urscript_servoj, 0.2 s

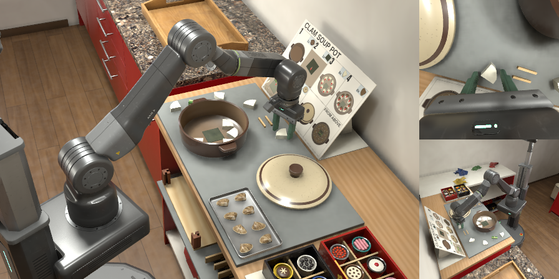R joints 10 58 54 0 68 -11, 694 -177 38, 0 0 -100, -2 100 0, 50. Torso joints 441. Base. Camera -408 -944 1179, 52 53 -67, 72 -69 2
servoj([0.1723, 1.0073, 0.9459, -0.0034, 1.1831, -0.1955])
rq_move(139)
set_torso([0.441])
set_base([0.000, 0.000, 0.0000])

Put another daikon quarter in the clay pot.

servoj([0.1727, 1.0142, 0.9511, -0.0033, 1.1704, -0.1959])
set_base([0.000, 0.000, 0.0001])
